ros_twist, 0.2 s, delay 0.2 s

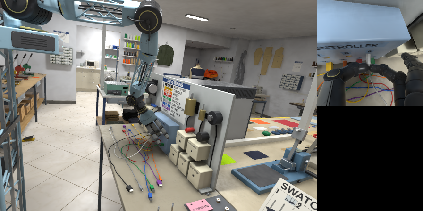R 717 -41 119, 56 -22 -80, -19 -97 14, 0, tips 0 -16 159, 30 94 176, 0 7 158, -30 95 176. Base. Camera 229 -982 565, 43 87 -24, 90 -41 11

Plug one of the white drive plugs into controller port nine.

twist: {linear: {x: 0.000, y: 0.000, z: 0.000}, angular: {x: 0.00, y: 0.00, z: 0.00}}
gripper: {position: 0.015}
thumb: {thumb_x: 0.000, thumb_y: -0.108, thumb_z: 0.038}
index: {index_x: 0.000, index_y: 0.087, index_z: -0.056}
middle: {middle_x: 0.000, middle_y: 0.148, middle_z: 0.057}
ring: {ring_x: 0.000, ring_y: 0.081, ring_z: -0.054}
cmd_vel: {linear: {x: 0.000, y: 0.000}, angular: {z: 0.00}}
